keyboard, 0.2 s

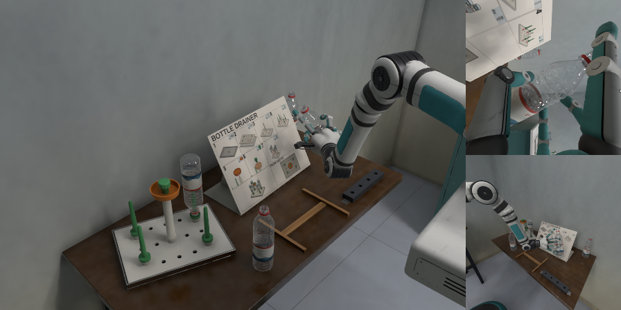R 288 763 1344, -9 0 100, 84 -53 8, 62, tips 0 -38 146, 109 -35 133, 23 32 147, -23 32 147, -104 -34 137. Base. Camera 997, -1 54 84, 100 2 0

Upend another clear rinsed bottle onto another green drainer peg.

> a37 r10 s27 i1 q4 l6 x15
